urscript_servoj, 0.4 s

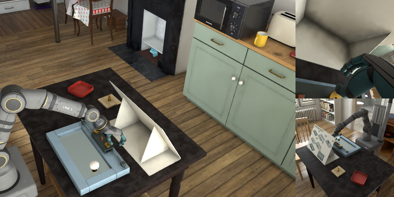R joints -3 19 -18 102 -13 25 29, 549 -125 818, 0 0 -100, 86 -50 0, 27, tips 11 24 103, 20 63 105, 5 63 105. Torso joints 373. Base. Camera 7 -1019 1851, 50 63 -59, 81 -58 8
servoj([-0.0596, 0.3287, -0.3118, 1.7838, -0.2261, 0.4320, 0.5011])
rq_move(169)
set_thumb([0.011, 0.024, 0.103])
set_index([0.020, 0.063, 0.105])
set_middle([0.005, 0.063, 0.105])
set_torso([0.373])
set_base([0.000, 0.000, 0.0000])

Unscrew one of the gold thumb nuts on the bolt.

servoj([-0.1123, 0.2633, -0.3470, 1.8804, -0.2812, 0.4088, 0.5611])
rq_move(139)
set_thumb([0.016, 0.013, 0.105])
set_base([0.000, 0.000, 0.0001])
